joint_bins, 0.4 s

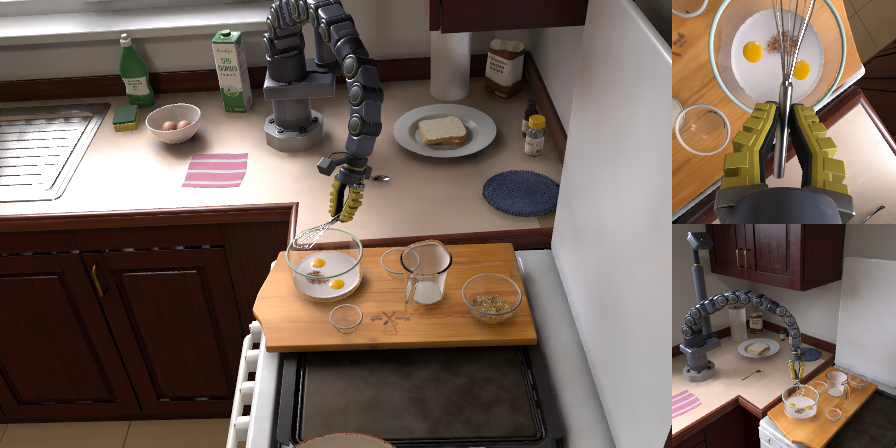R joints -25 21 1 12 -29 20 -100, 562 147 1084, 31 -31 -90, -69 -73 1, 5. Camera 1661 222 1929, -78 -6 -62, -2 100 -7

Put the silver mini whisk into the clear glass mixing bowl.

127 130 129 125 132 130 125 0
